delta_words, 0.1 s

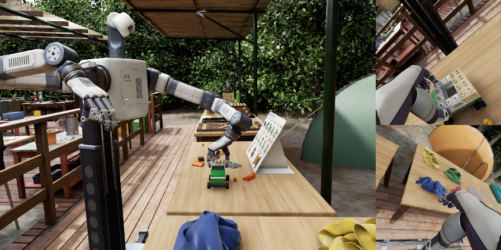R -259 112 803, 0 100 0, 88 0 -47, 96, tips 15 -12 123, 21 106 124, 4 106 125, -13 107 122, -28 104 102. L 119 373 1235, 0 100 0, 99 0 -15, 40, tips 15 -9 124, 15 -81 125, 6 -45 63, -10 -43 56, -22 -42 51. Base. Camera 468, -1 15 99, 100 4 0

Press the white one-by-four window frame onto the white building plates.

R right 0 L down 1 close 15t502471496i502528495m500500500r500500500l500500500 B500500500
